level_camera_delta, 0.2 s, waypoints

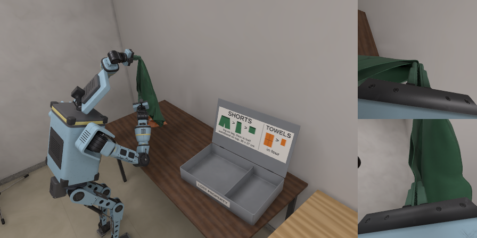R -381 849 1704, -16 -23 96, 99 -7 15, 3. L -348 559 1780, 67 30 68, 49 -87 -10, 4. Base. Camera 1267, -5 53 85, 100 9 0

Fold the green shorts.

R509494494497502496497 L500502500510509508502
